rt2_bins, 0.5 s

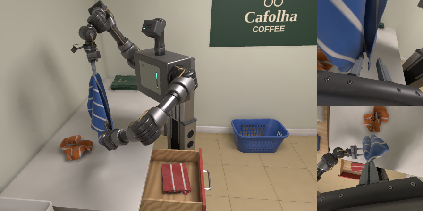R 427 -102 1342, 0 0 -100, -26 -97 0, 2. L 399 -37 976, -46 -83 -31, -87 49 0, 36. Base. Camera 806 1058 1723, -50 -73 -46, -81 58 -4

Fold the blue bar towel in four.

0 128 128 128 128 128 128 255 129 129 126 128 128 128 190 128 128 128
